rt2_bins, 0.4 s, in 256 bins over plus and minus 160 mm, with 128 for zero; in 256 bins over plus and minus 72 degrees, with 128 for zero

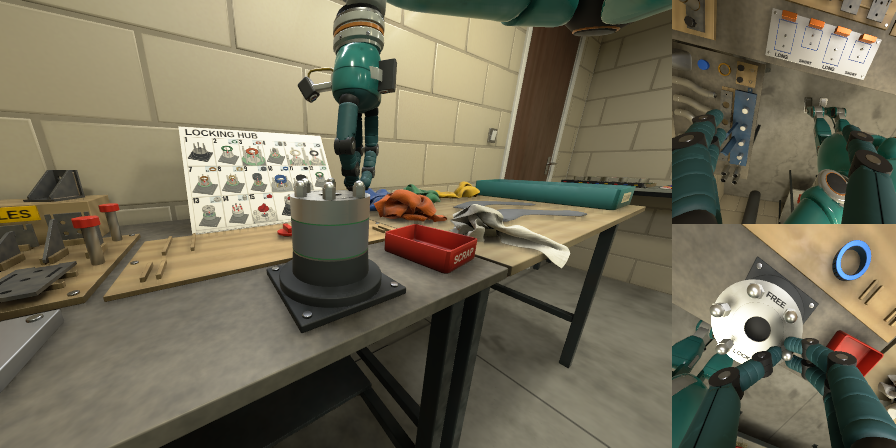R 397 -280 1000, 0 0 -100, 46 -89 0, 1, tips 0 -10 145, 12 8 146, -12 9 147. L 339 403 1262, 0 0 -100, 0 -100 0, 126, tips 0 75 145, 12 -74 147, -12 -74 147. Base. Head -40 15. Camera 175 -60 1018, 74 -62 -26, -64 -77 0

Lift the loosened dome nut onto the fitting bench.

0 127 126 129 128 128 213 255 128 131 127 128 126 127 128 126 128 128 128 128 128 128 128 0 128 128 128 128 128 128 128 128 128 128 128 128 128 128
